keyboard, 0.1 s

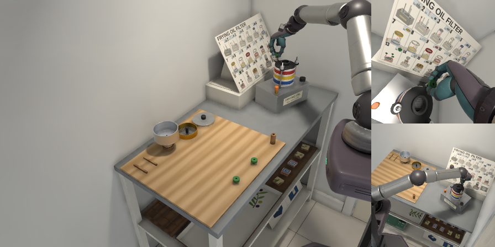R 396 657 1438, 1 100 -1, -57 1 82, 17, tips 16 31 124, 23 61 125, 7 64 125, -10 40 63, -21 40 57. Base. Camera 1769, -5 59 81, 100 8 0

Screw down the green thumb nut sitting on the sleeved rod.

> e10 x15 index 1 1 1
